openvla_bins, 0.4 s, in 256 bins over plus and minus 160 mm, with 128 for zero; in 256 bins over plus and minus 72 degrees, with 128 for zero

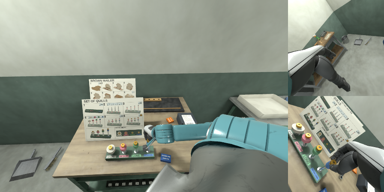R 28 250 613, -1 81 59, -37 -55 75, 13, tips 15 32 124, 24 60 126, 6 61 125. L -539 371 18, -1 80 60, 97 16 -19, 96, tips 15 12 123, 21 -106 124, 4 -106 125. Base. Head -46 36. Camera 1540, 0 -81 -59

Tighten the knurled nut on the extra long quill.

128 129 127 128 162 152 1 128 127 128 128 128 128 128 128 128 128 128 128 128 128 128 255 128 128 128 128 128 128 128 128 128 128 128 128 128 128
